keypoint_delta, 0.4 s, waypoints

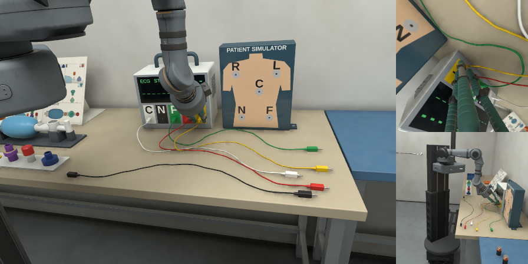R -27 371 905, 14 69 71, -13 72 -68, 26. Base. Camera 432, -4 43 90, 100 8 0

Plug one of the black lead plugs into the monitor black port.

R484468460467502504477506496 B500500500
